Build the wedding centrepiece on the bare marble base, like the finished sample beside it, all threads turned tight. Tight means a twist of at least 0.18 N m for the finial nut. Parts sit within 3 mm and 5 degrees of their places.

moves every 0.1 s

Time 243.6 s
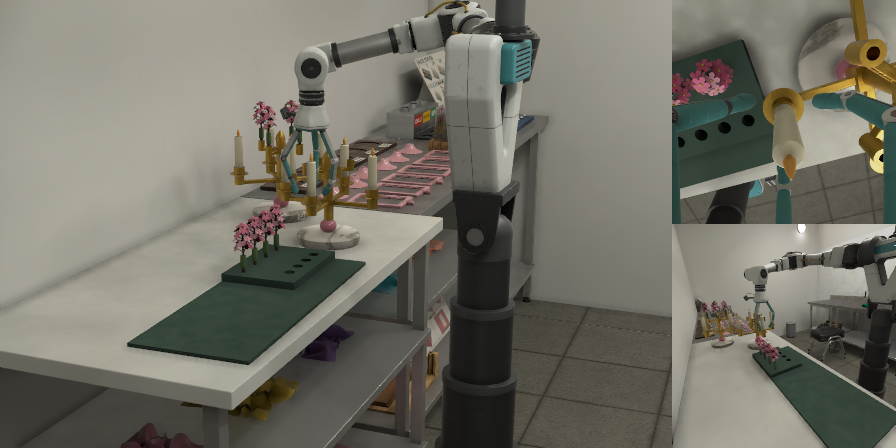C515 R483641851500600505593499538066t500461699i534520699m466519700e570546853

R501468499
R500454498
R498446497500502500500
R495443495499504500500
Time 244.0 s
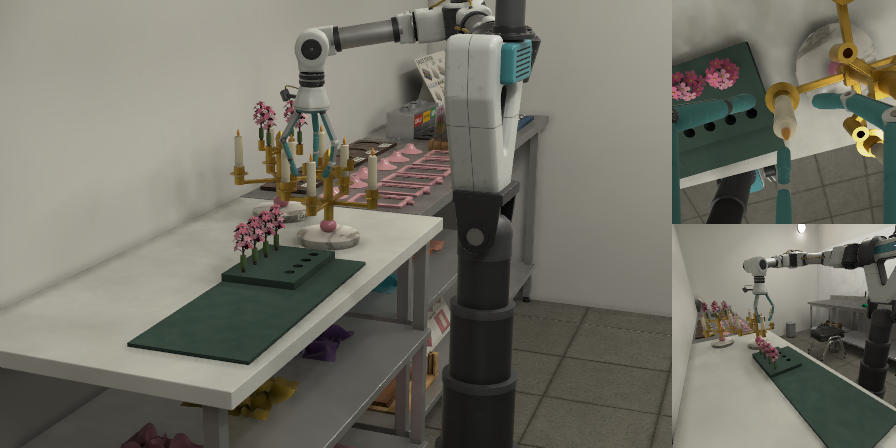C515 R483628851499600505593499537066t500461699i534520699m466519700e572542853

R487451490499506500500
R476465484499508500500e476485495
R465484478499508500500
R459504475499509499500
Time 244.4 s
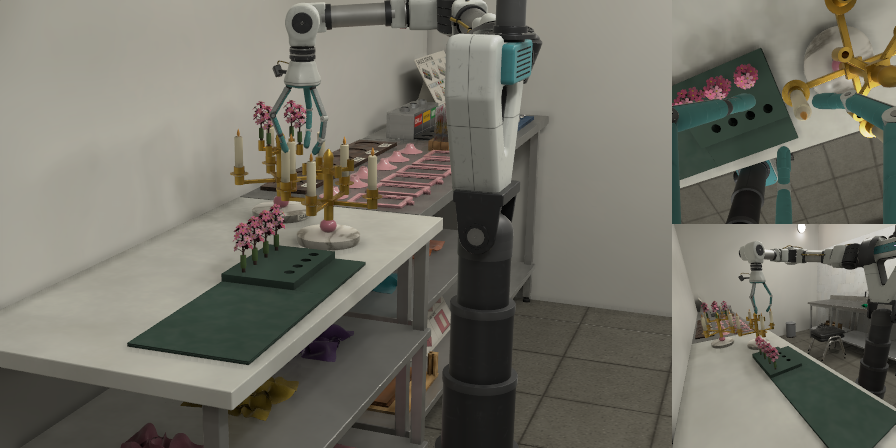C515 R476616847499600503596500530066t500461699i534520699m466519700e565537851

R460523475498509500500
R467541479498509500500
R477551485499509501500
R486553490499509501500
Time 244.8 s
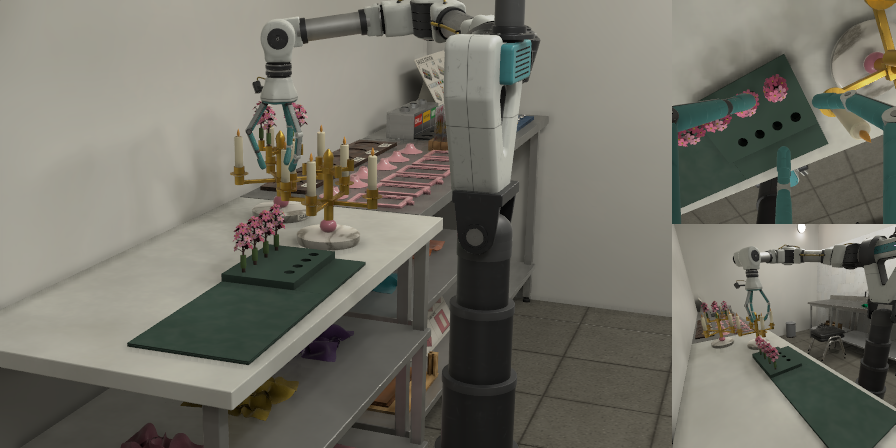C515 R465627840501600501598499520066t500461699i534520699m466519700e552540849

R493548494499507501500e488519498
R497539496499505501500
R499527498500503501500
hold
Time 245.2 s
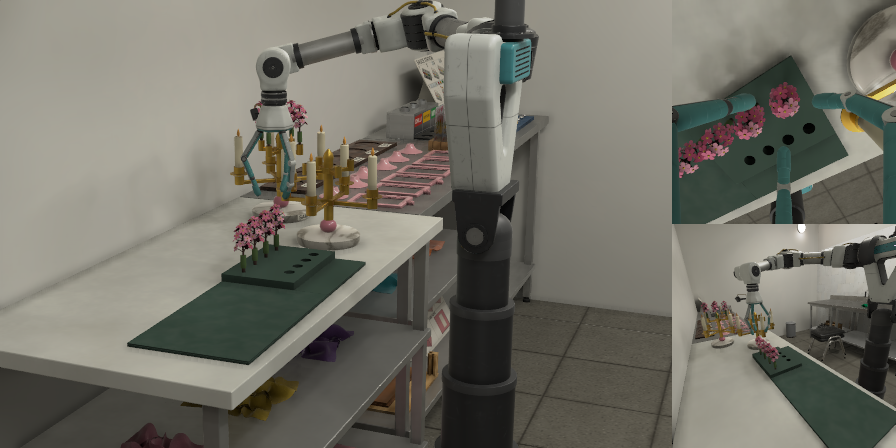C515 R462641839500600500599500513066t500461699i534520699m466519700e548546848

hold
R501500498
hold
hold
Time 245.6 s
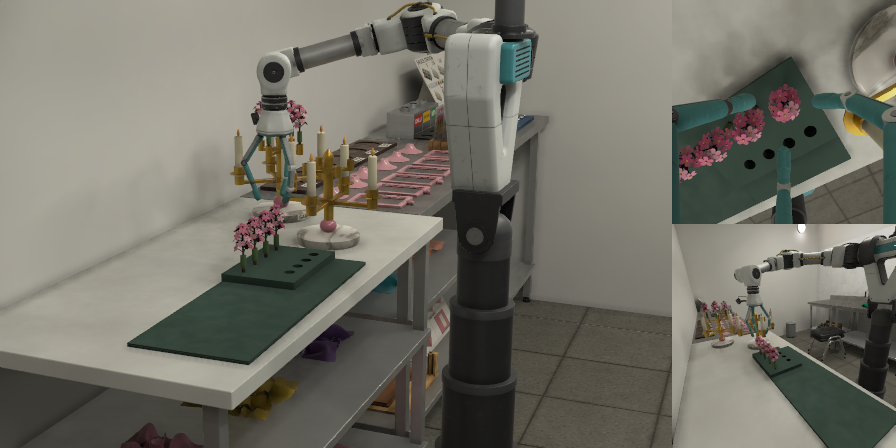C515 R462643839500600500599500512066t500461699i534520699m466519700e548546848

R501512499
R501527498
R501544498
R501552498
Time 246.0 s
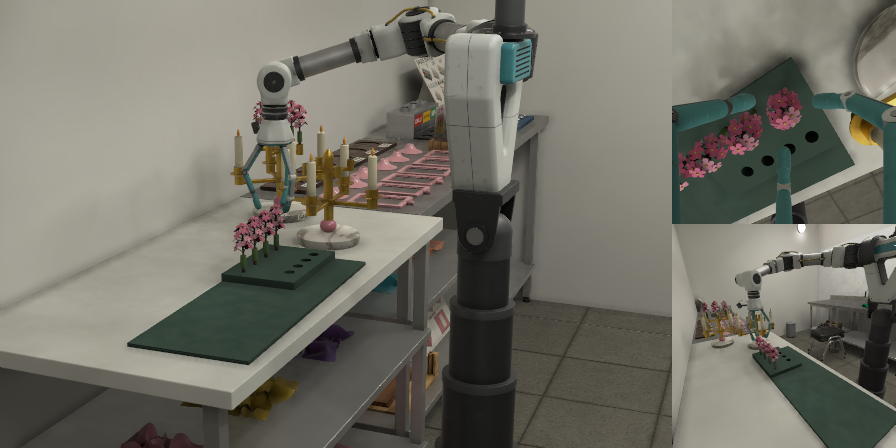C515 R462650839500600500599500512066t500461699i534520700m466519700e547550848

R501553499500500500500
R501547499
R501534499
R501521498
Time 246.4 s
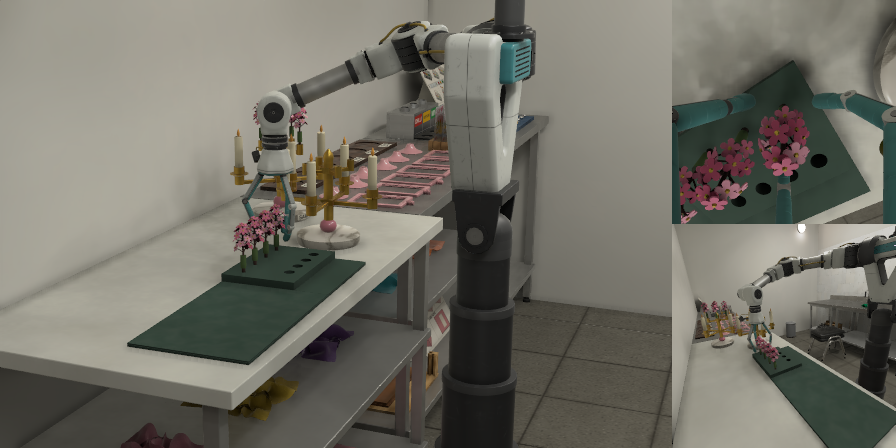C515 R463667839500600500599500512066t500461699i534520699m466519700e544558846

R501510498
hold
hold
hold
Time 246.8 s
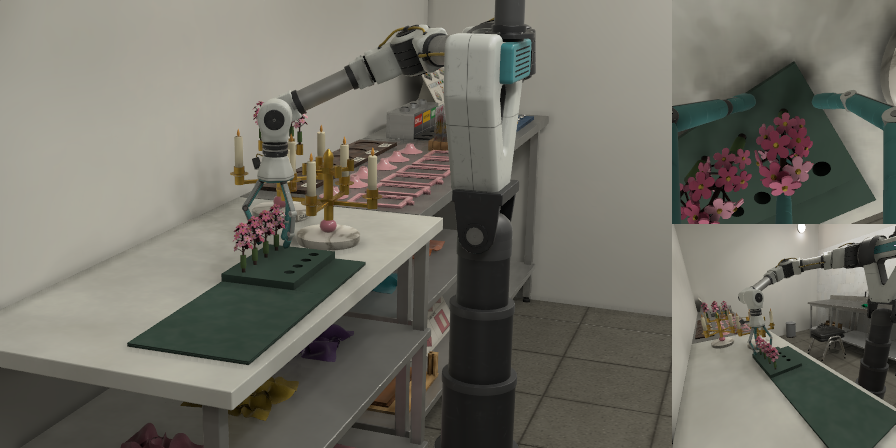C515 R463670839500600500599500512066t500461699i534520699m466519700e544559846

hold
Rt500505500i495497500m505497500
Rt500511500i490494500m510495500
Rt500512500i490494500m511494500
Rt500512500i489494500m511494500
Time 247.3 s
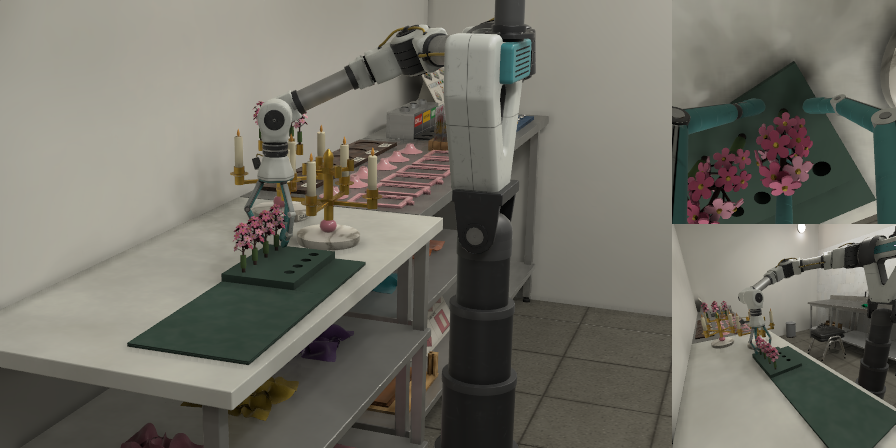C515 R463670839500600500599500512045t500471699i525514700m475515700e544559846

Rt500511500i489494500m511494500
Rt500511500i489494500m511494500
Rt500511500i490494500m510494500
Rt500504499i495497498m505497498
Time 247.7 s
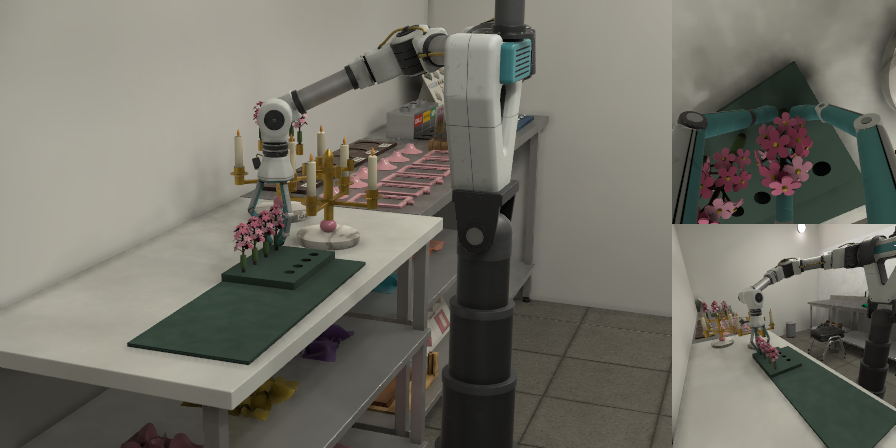C515 R463670839500600500599500512014t500486699i511507700m489507700e544559846

Rt500501500i499499500m501499500
Rt500502499i497498499m503498499
Rt500505499i494497498m506496498
Ri494497498
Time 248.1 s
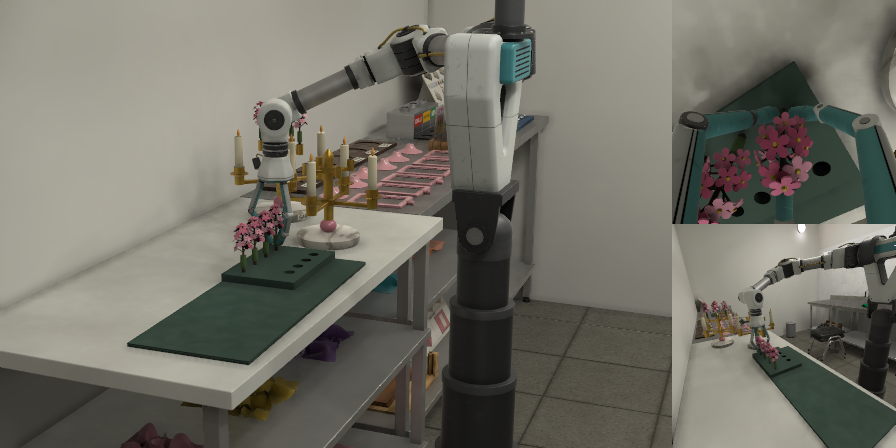C515 R463670839500600500599500512009t500488699i509506699m491505699e544559846

R500492499
R501480499e503490502
R500464498500501500500e504483503
R500450498500503500500e507476504
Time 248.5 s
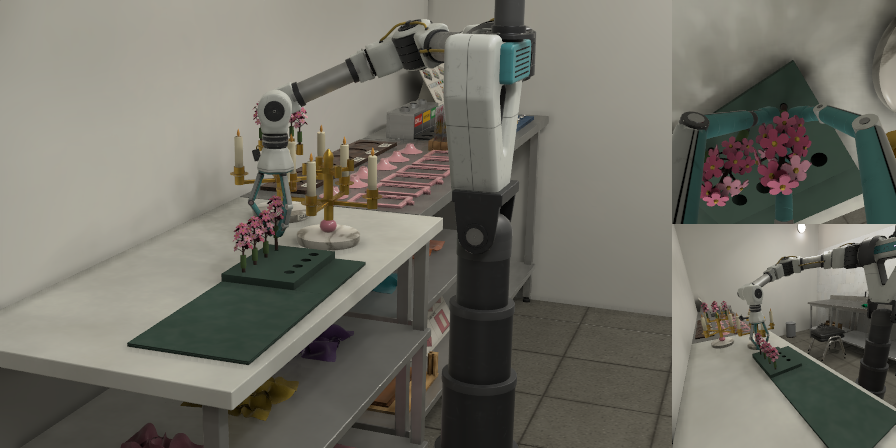C515 R463663839500600500599500512009t500488699i509505699m491505699e545556847

R501440498500504500500
R501433499500504500500
R501430499500504499500
R501429499500504499500
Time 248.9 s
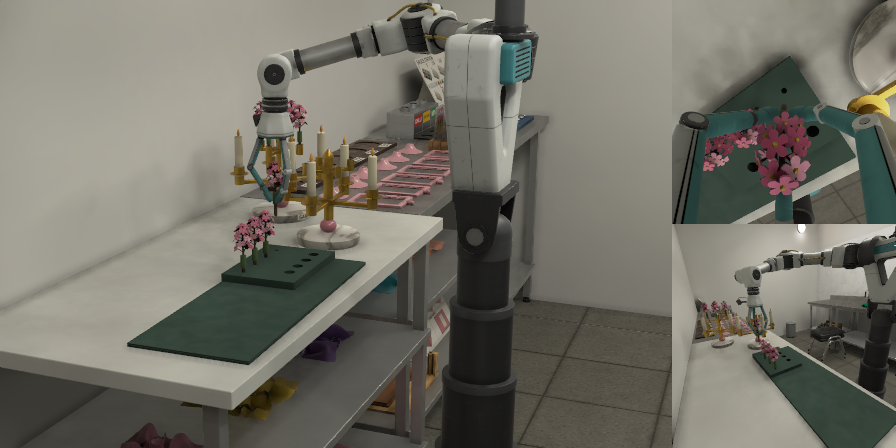C515 R463641839500600500600500507009t500488699i509505699m491505699e548547848

R503430501500505499500
R507430504500505500500
R513433511500506500500
R521437518500506500500e525480504
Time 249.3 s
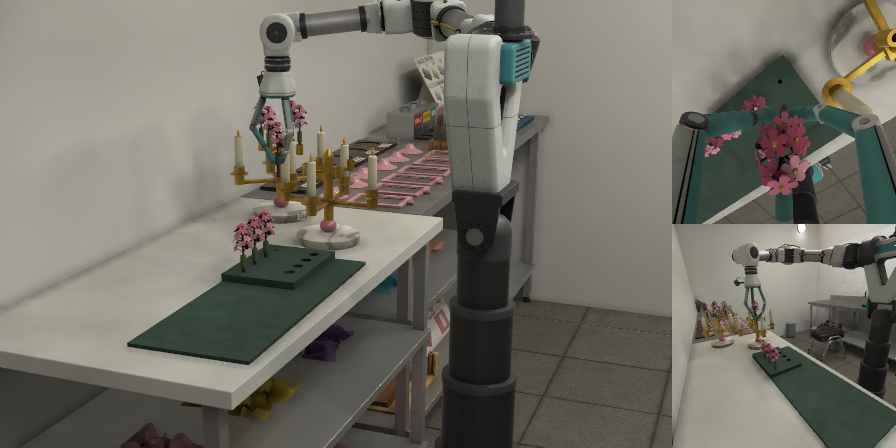C515 R465619841499600500600501501009t500488699i509505699m491505699e553539849

R529446527500506499500e531484505
R537456535500506499500e535489506
R542468541500506499500e539497507
R546478544500505499500i496497499m505498499e542503507
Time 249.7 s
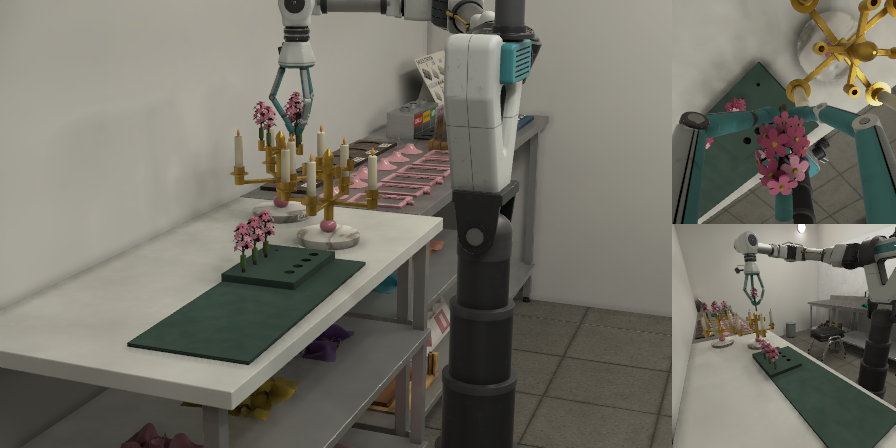C515 R477605853500600500600500494009t500488699i509505699m491505699e565534851

R548487546500505499500e541507506
R549493547500505500500e543508504
R549498548501505500500
R549503547501506500500
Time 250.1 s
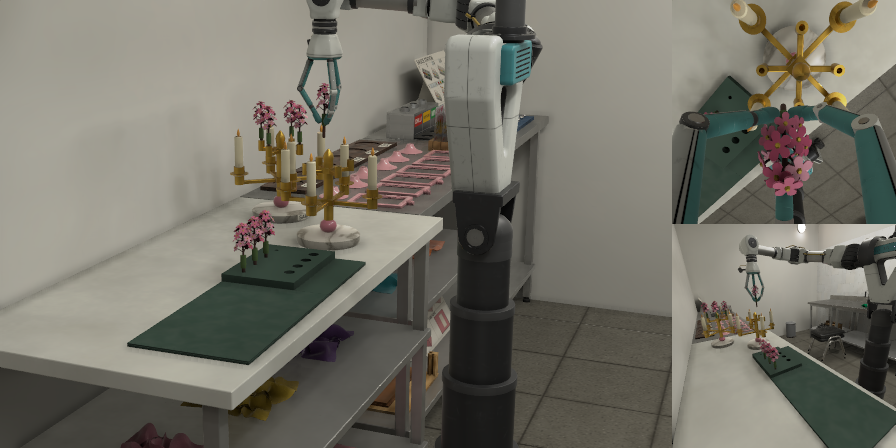C515 R493603870500600500599500488009t500489699i509505699m491506699e579536853

R546511544501506499500
R541521539500505499500
R531527529500504499500
R519529517
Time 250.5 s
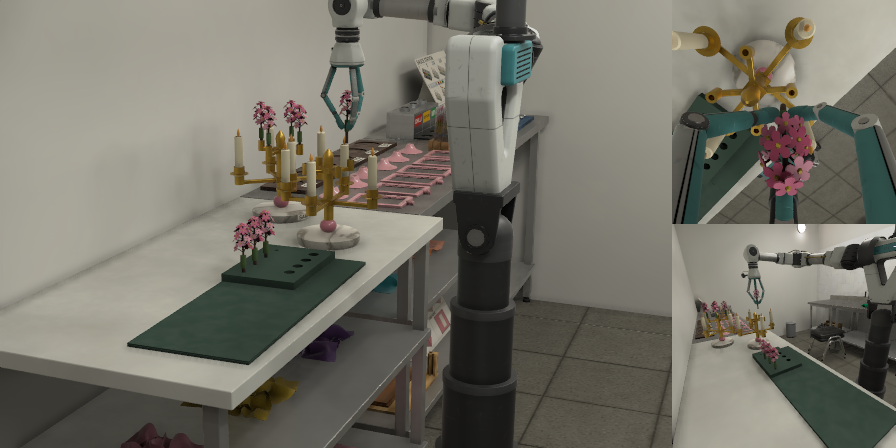C515 R504609882500600500598500483009t500489699i509505699m491506699e589541853

R509523507501502500500
R504513501
hold
hold
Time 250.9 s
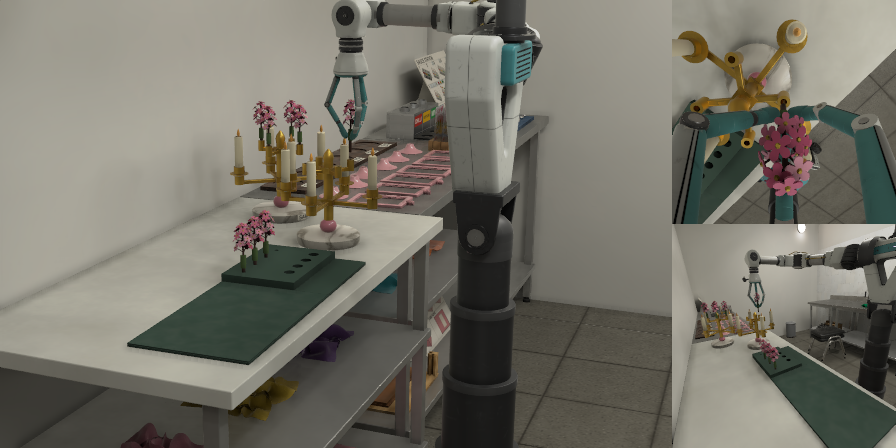C515 R507615884500600500598500481009t500489699i509505699m491506699e591543853

hold
R500499498
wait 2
R500504498500500499500e498496500
R500509499
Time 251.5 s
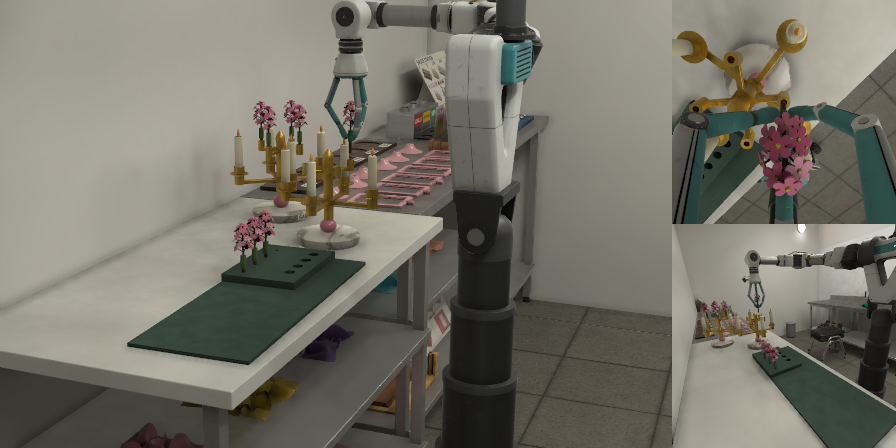C515 R507616884501600500598499481009t500489699i509505699m491506699e591543853

R500513499
R501514499500500499500i494498498m504496498
R501515498
R501516498
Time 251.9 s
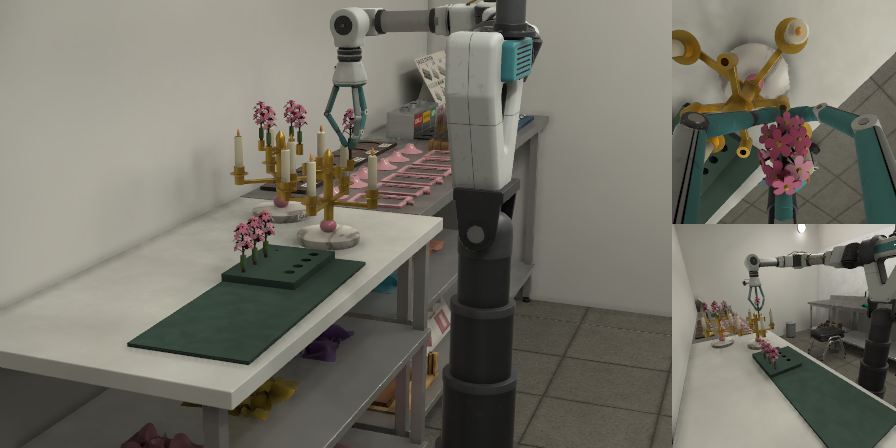C515 R507621885502600500598498481009t500488699i509506699m490505699e590543853

R500515498
R500512498
R500507498i496497498m506498498
hold
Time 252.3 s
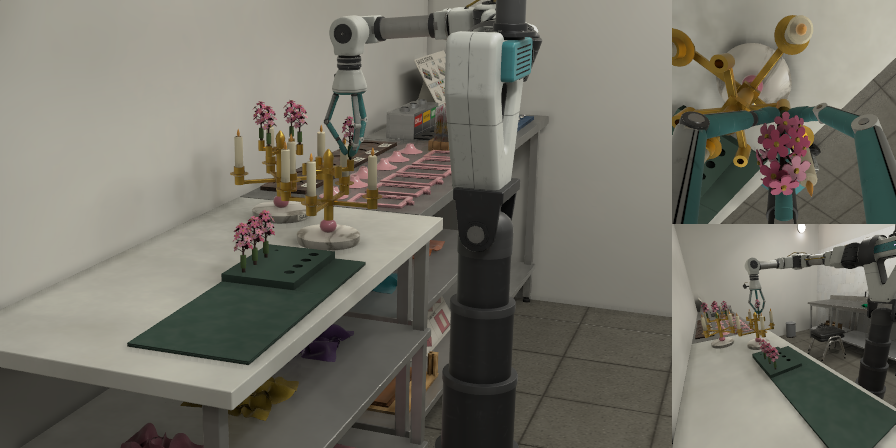C515 R507626885502600500598498481009t500489699i509505699m491505699e589544853

R501500498
hold
hold
hold
Rt500502500i496498499m503498499
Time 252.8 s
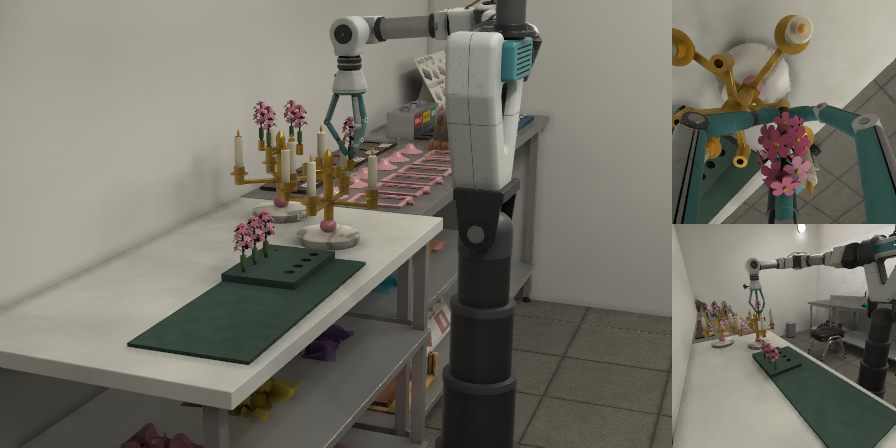C515 R507626884502600500598498481009t500488699i509505699m491505699e589544853

Rt500501500i499499500m501499500
Rt500499500i501500500m499500500
Ri501501500m499501500
Rt500498500i502501500m498501500
Rt500497500i502501500m498501500
Rt500494500i505503500m494503500
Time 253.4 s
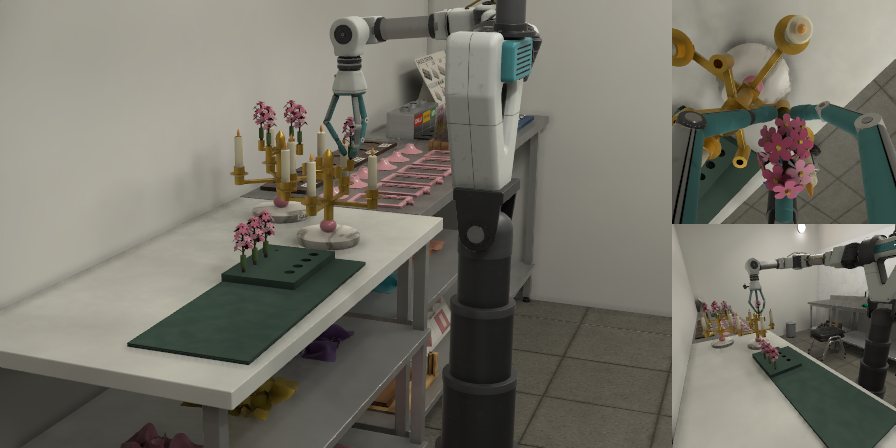C515 R507626885502600500598498481016t500485699i512507699m488507700e589544853

Rt500489500i510506500m490506500
Rt500485500i513508500m487508500
Rt500486500i513508500m487508500
hold
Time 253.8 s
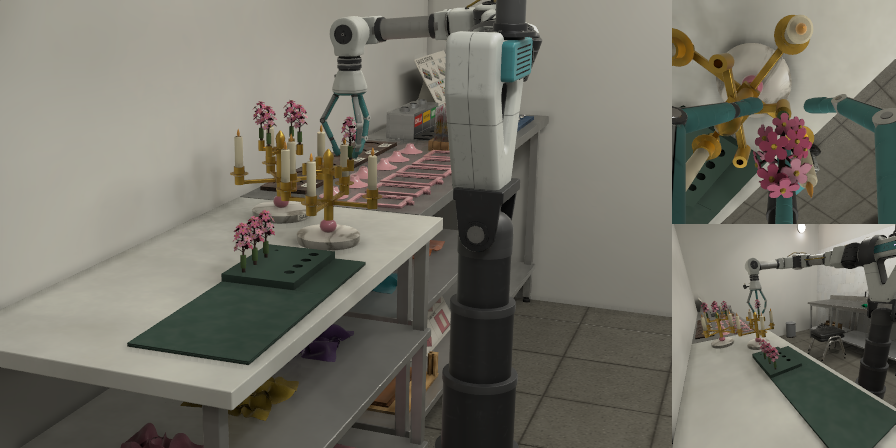C515 R507626885502600500598498481052t500467699i527516699m472516700e589544853

Ri504502500m496502500
R500496498
R501488498
R501478498500500501500
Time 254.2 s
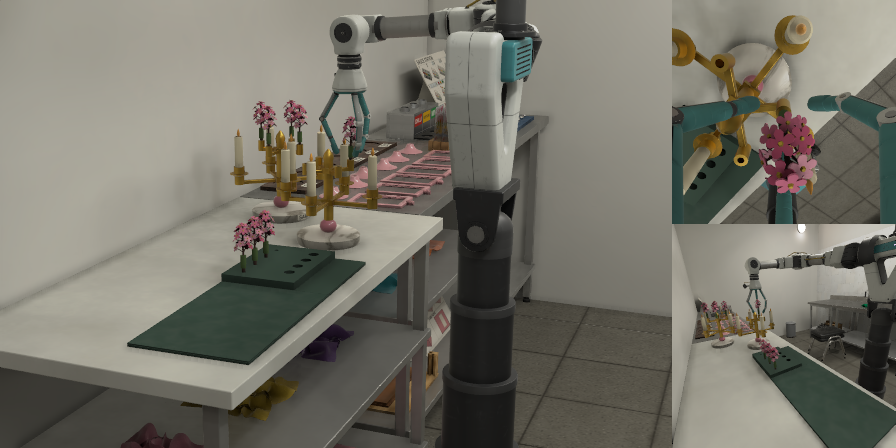C515 R507624885502600500598498481056t500466699i529517699m470517700e589544853

R501467498
R501461498500500501500
R501463498500500501500
R501469498
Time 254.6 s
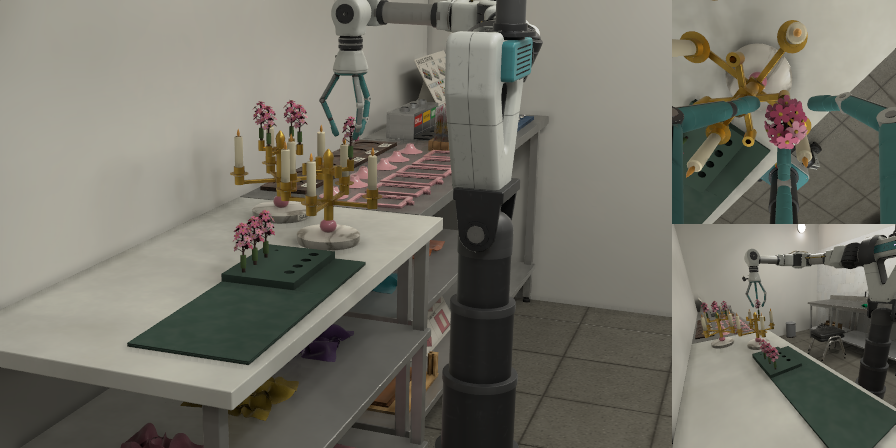C515 R507613884500600500598500481056t500466699i529517699m470517700e591542853

R501481498
hold
hold
hold
R501498498
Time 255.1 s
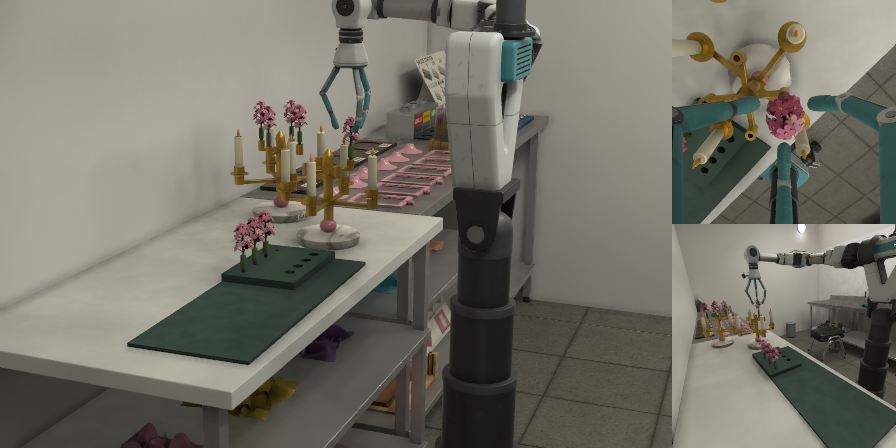C515 R507609884500600500598500481056t500466699i529517699m470517700e591542853

hold
hold
R501486498t500497500i503502500m497501500
R500473498t500495500i505503500m495503500
R497461495500499500500
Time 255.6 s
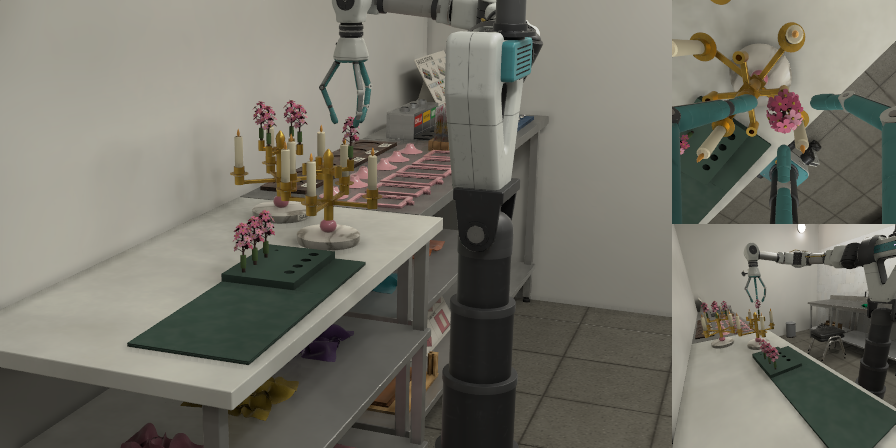C515 R507605884500600500598500481064t500462699i533519699m467519700e590541853

R493458489500498500500i502501500e491485499
R482466476500496500500
R472479464500495500500
R463496454500494500500
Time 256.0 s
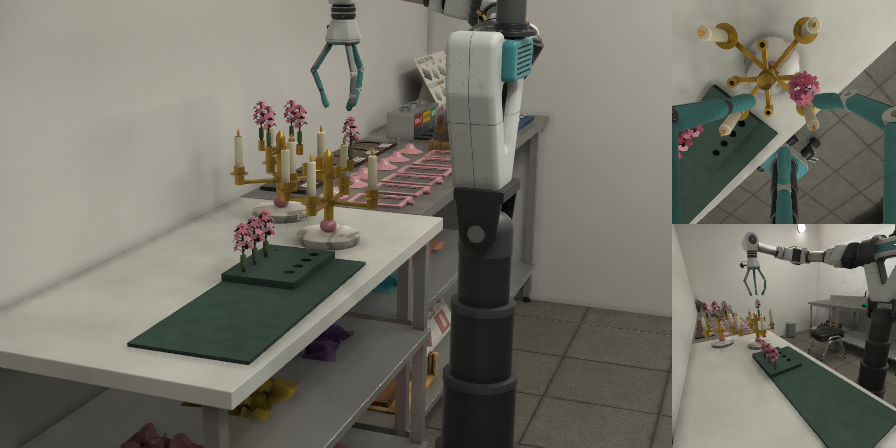C515 R500595877500600500599500485066t500461699i534520699m466520700e586536853

R459508448500493500500
R457517446500493500500
R457521445500494500500
R457523446500494500500e465496497
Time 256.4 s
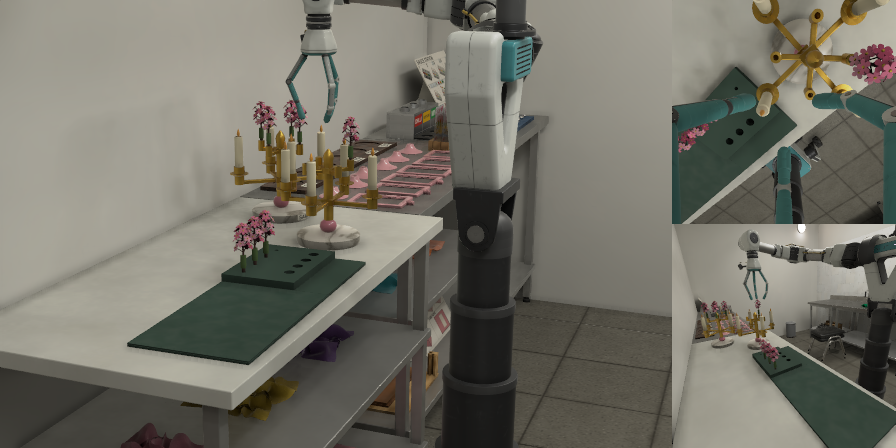C515 R486600859500600500600500493066t500461699i534520699m466520700e576535852

R458524446500494501500
R458525447500494501500
R459527447499495501500
R460532449499494500500
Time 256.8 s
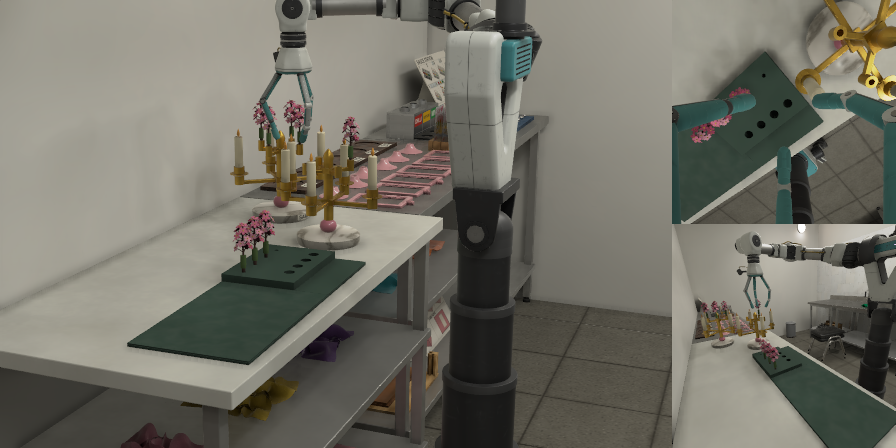C515 R474608844500600501600500499066t500461699i534520699m466520700e562534850

R462537452499494500500
R466545457500494501500
R471551463500494501500e466517491
R479555471500494501500e471520492
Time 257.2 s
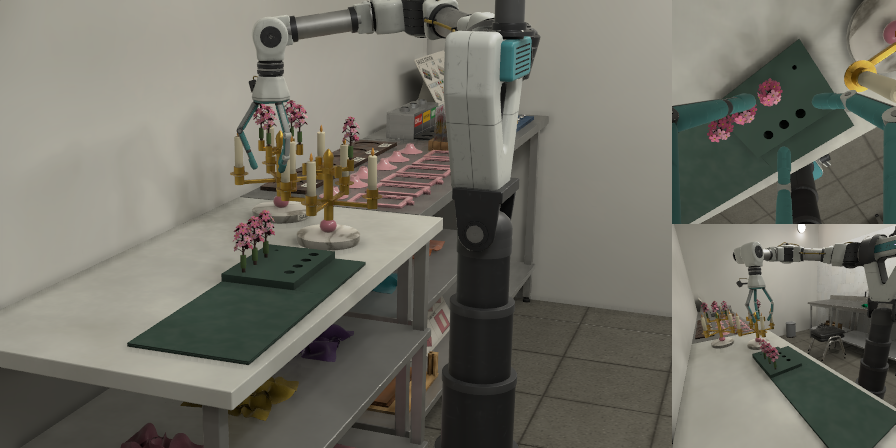C515 R461623830500600500600500506066t500461699i534520699m466520700e548538847

R486555479500494501500e479521494
R492549488
R497538493500497501500
R499523497
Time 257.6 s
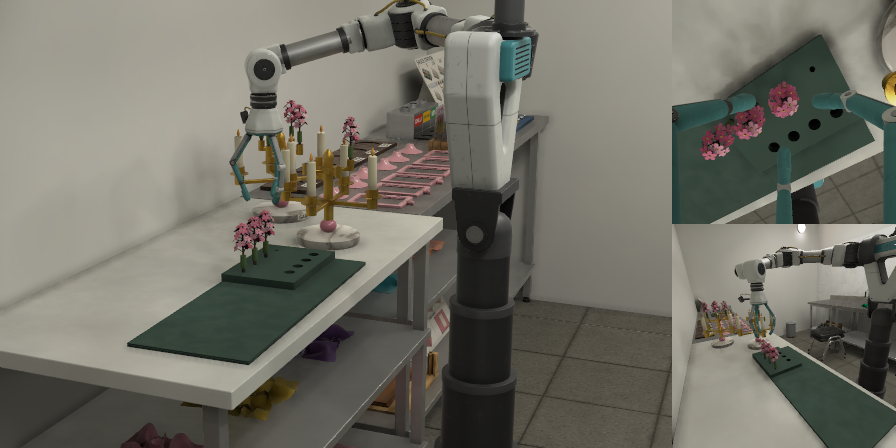C515 R458641825500600500599500511066t500461699i534520699m466520700e541544845

hold
hold
hold
hold
R501512498
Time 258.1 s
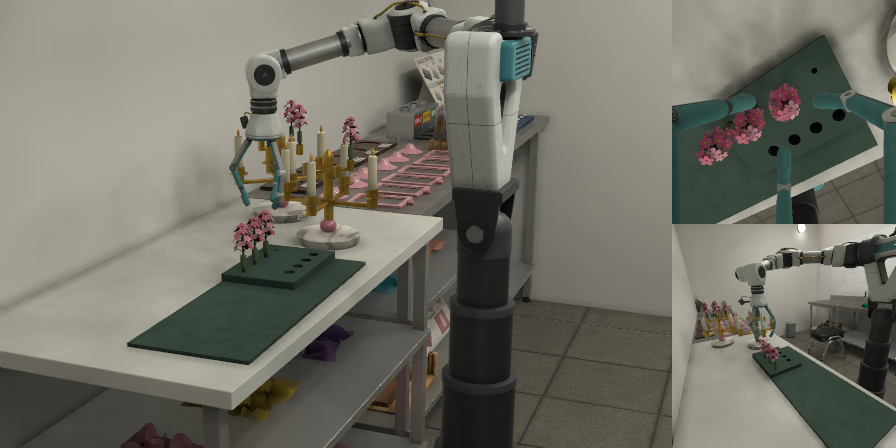C515 R457643825500600500599500512066t500461699i534520699m466520700e541545845

R501527498
R501544499
R500553499500500500500
R501553499
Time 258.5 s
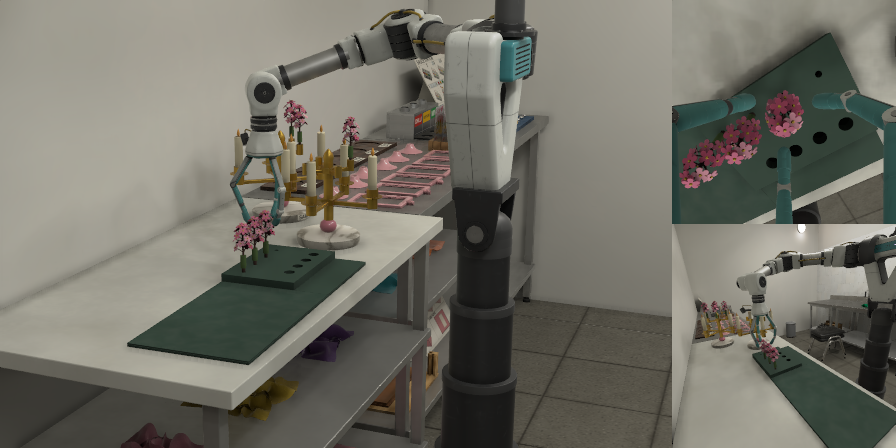C515 R457655824500600500599500512066t500461699i534520699m466520700e539551844

R501547498
R501534498
R501521499
R501510499
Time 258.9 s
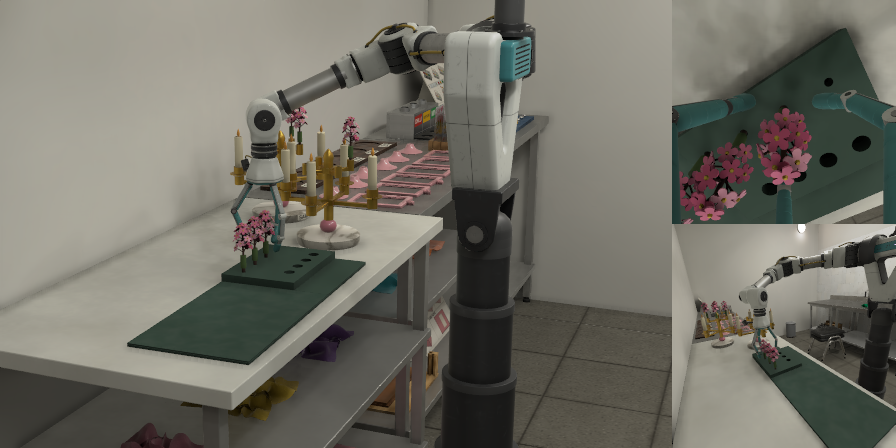C515 R458668824500600500599500512066t500461699i534520699m466520700e537558843

hold
hold
hold
hold
Rt500505500i495497500m505497500
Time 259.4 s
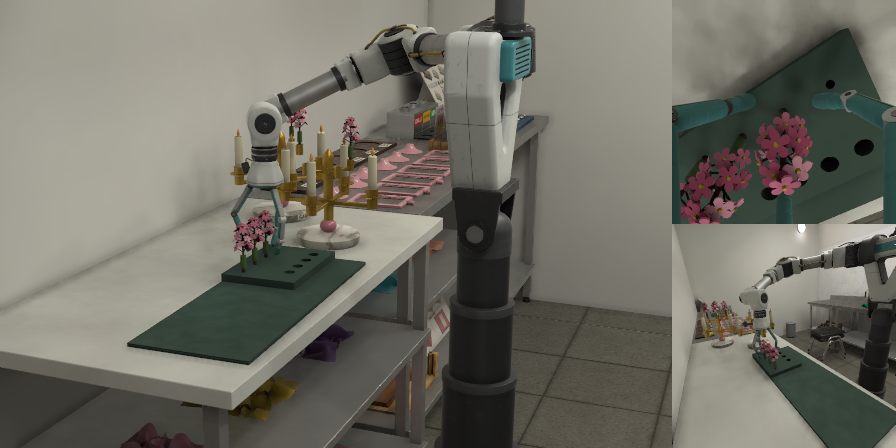C515 R457669824500600500599500512065t500461699i534520699m466520700e536559842

Rt500511500i490494500m510494500
Rt500512500i490494500m511494500
Rt500512500i490494500m511494500
Rt500511500i490494500m511494500
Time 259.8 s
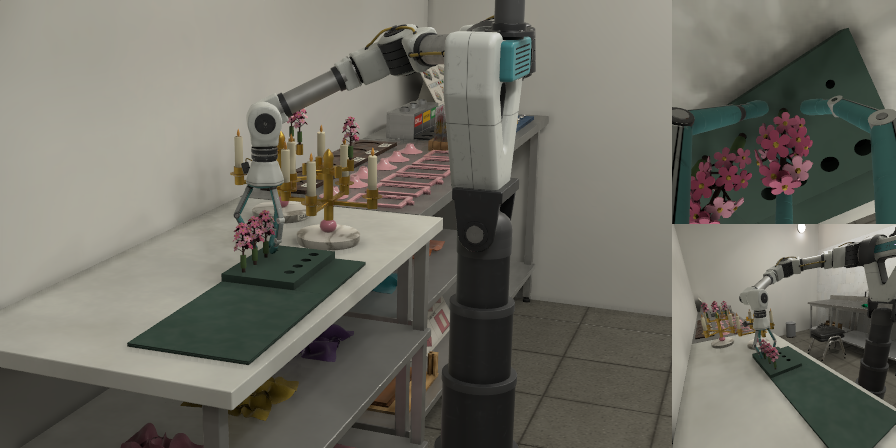C515 R457669824500600500599500512034t500477699i521512700m480512700e536559842

Rt500511500i490494500m511494500
Rt500511500i490494500m510494500
Rt500503499i495497498m505497498
Rt500501500i499499500m501499500
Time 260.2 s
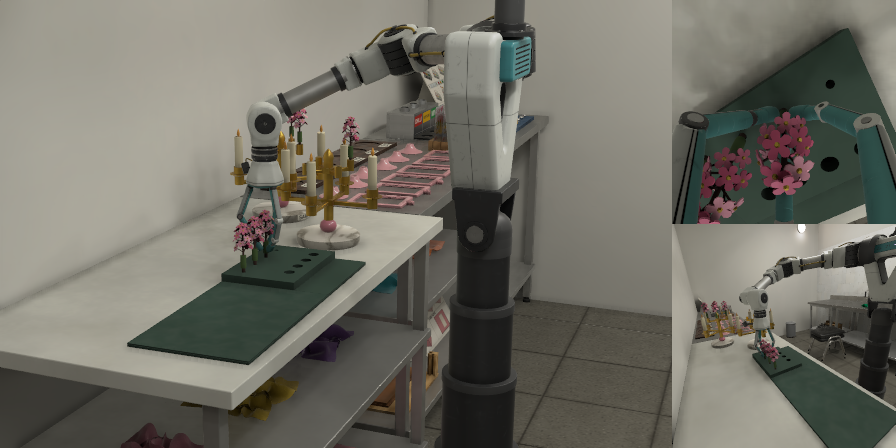C515 R457669824500600500599500512012t500487699i511506699m490506699e536559842

Rt500501500i499499500m501499500
Rt500505499i495497499m506497499
hold
R501492498
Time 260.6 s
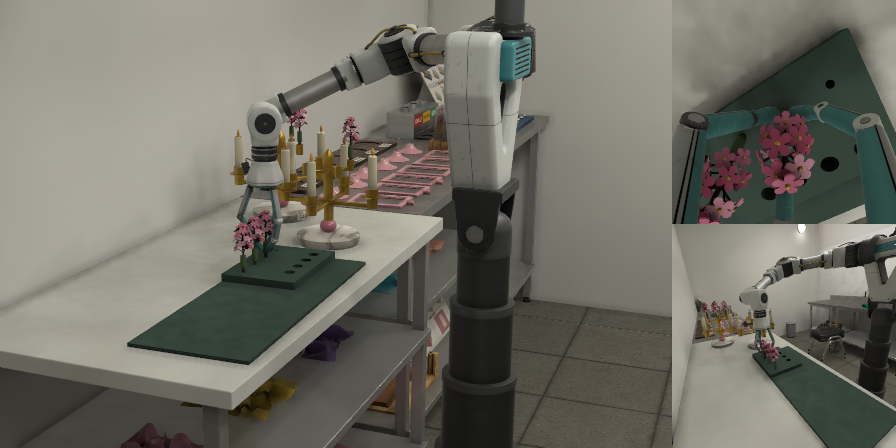C515 R457669824500600500599500512010t500489699i510506699m491506699e536559842

R500480498i495498498m504497498e503488502
R500464499500503500500
R500449499500507500500
R502440501500511500500
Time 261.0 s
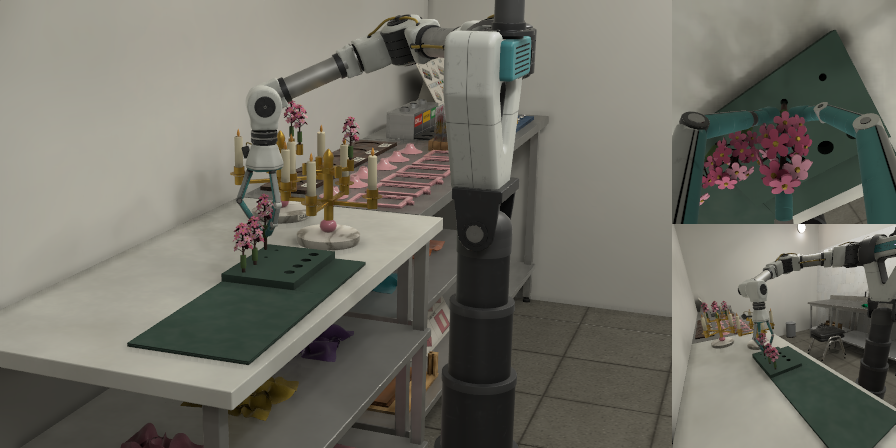C515 R457660824500600500600500509009t500489699i510506699m491505699e538553843

R504433505500514500500
R507432512500515499500
R511433521500516499500
R515439530500517499500
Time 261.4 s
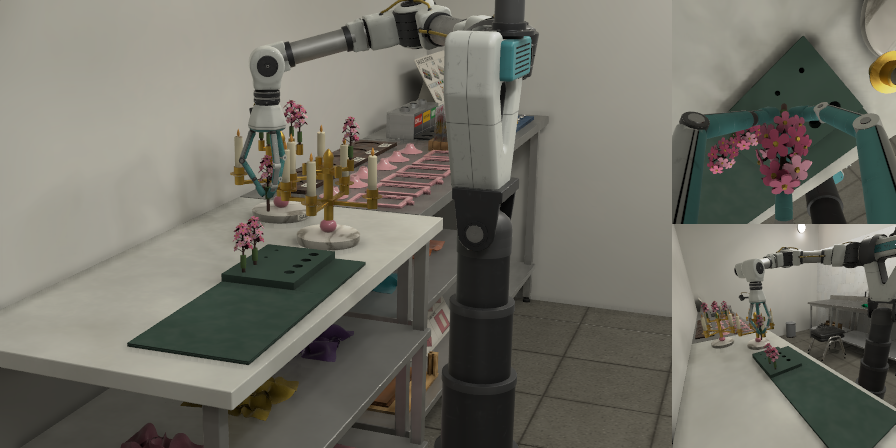C515 R460636830500600500599500490009t500489699i510506699m491505699e544544846

R519446539500517500500
R523454546500517500500e530483508
R525462552500516500500e531488508
R527469556500515499500i496497499
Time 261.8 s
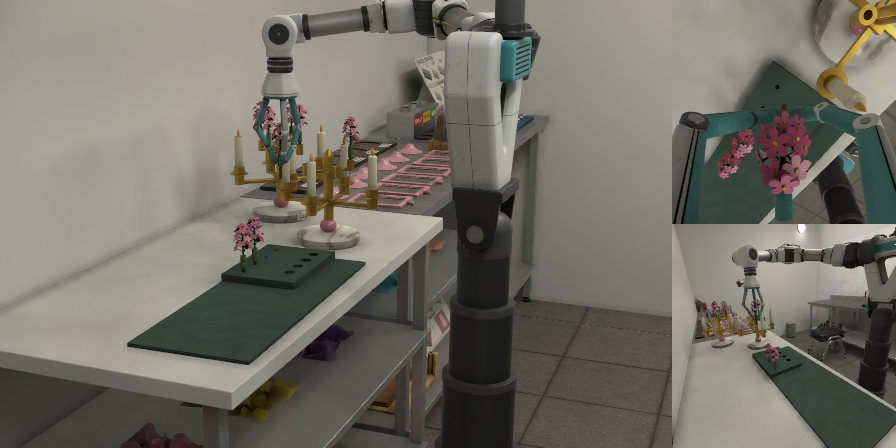C515 R465622843499600500596500473009t500489699i510506699m491505699e554538849

R528475559500514499500
R529478560500514499500
R529480561501515500500
R529481561501515500500
